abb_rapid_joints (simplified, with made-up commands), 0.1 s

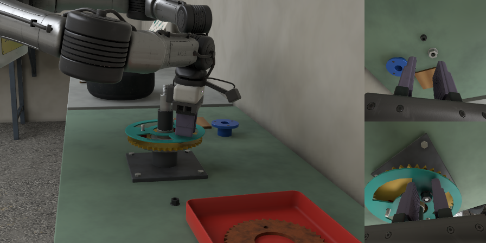R joints 79 42 -91 103 84 -85 -103, 502 -185 110, -7 2 -100, -26 -97 0, 23. L joints 87 21 -93 92 87 -86 -41, 534 45 162, 0 0 -100, -93 38 0, 30. Torso joints 372. Base. Camera 419 -1238 418, 7 96 -27, 100 -6 3
T_ROB_R: MoveAbsJ [78.8,41.5,-90.6,103.0,84.1,-85.0,-103.5], v10, fine, tool0;
T_ROB_R: g_MoveTo 23.0;
T_ROB_L: MoveAbsJ [87.0,21.3,-93.1,92.3,87.0,-86.1,-41.1], v10, fine, tool0;
T_ROB_L: g_MoveTo 29.7;
Set_torso [371.7];
Set_base [0.0,0.0,0.0];

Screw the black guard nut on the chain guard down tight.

T_ROB_R: MoveAbsJ [79.3,40.3,-91.2,102.7,83.8,-86.1,-123.3], v50, fine, tool0;
T_ROB_R: g_MoveTo 7.0;
Set_base [0.0,0.2,0.0];
